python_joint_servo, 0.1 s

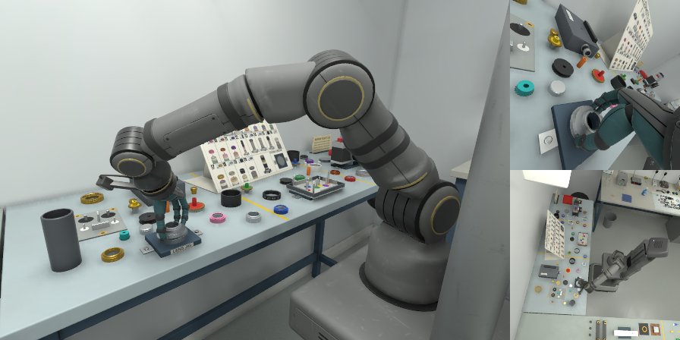R joints -73 38 -29 82 -19 74 110, 418 294 33, 1 0 -100, 56 -83 0, 51, tips 14 7 105, 21 70 105, 6 71 106. Torso joints 461. Base. Camera -101 502 314, 74 -62 -27, -64 -77 2
arm.servo_j([-1.267, 0.659, -0.505, 1.424, -0.340, 1.292, 1.928])
arm.gripper.move(0.051)
arm.move_thumb(0.014, 0.007, 0.105)
arm.move_index(0.021, 0.070, 0.105)
arm.move_middle(0.006, 0.071, 0.106)
torso.move(0.461)
base.move(0.000, 0.000, 0.000)

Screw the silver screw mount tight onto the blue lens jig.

arm.servo_j([-1.187, 0.822, -0.520, 1.160, -0.171, 1.580, 2.132])
arm.gripper.move(0.036)
arm.move_thumb(0.016, 0.035, 0.100)
arm.move_index(0.019, 0.056, 0.104)
arm.move_middle(0.005, 0.056, 0.102)
